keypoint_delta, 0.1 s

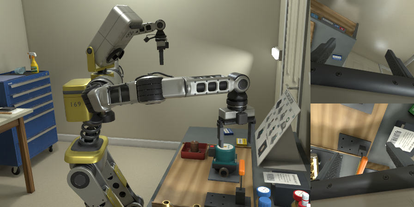R 263 403 973, 0 100 1, 97 0 23, 100. L 28 211 1773, 0 100 0, 0 0 100, 110. Base. Camera 615, -1 25 97, 100 4 0

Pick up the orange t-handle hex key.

R500502449495499532501500463 L500500500 B500500500
